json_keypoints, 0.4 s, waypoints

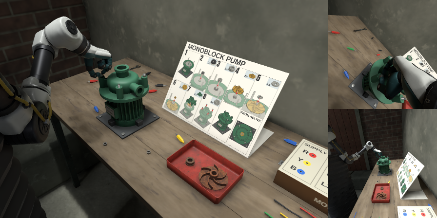R 503 -301 196, -1 -9 -100, 74 -67 5, 3, tips 18 34 106, 18 58 109, 6 45 63, -11 43 56, -22 41 51. Base. Camera -315 -439 592, 82 -9 -57, -12 -99 -1
{"arm": {"points": [505.1, -290.7, 315.4, 495.1, -293.5, 195.3, 511.7, -308.7, 196.4], "thumb": [17.6, 34.1, 105.7], "index": [18.2, 58.1, 108.6], "middle": [6.5, 45.2, 63.0], "ring": [-10.6, 42.7, 55.9], "little": [-22.1, 41.5, 50.9]}, "base": [0.0, 0.0, 0.000]}

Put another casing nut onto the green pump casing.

{"arm": {"points": [505.5, -291.3, 314.4, 489.5, -302.3, 195.1, 518.5, -300.6, 194.6], "thumb": [17.6, 29.5, 106.7], "index": [17.1, 63.9, 108.5], "middle": [6.5, 44.8, 64.9], "ring": [-10.7, 42.3, 56.7], "little": [-21.4, 41.5, 51.2]}}
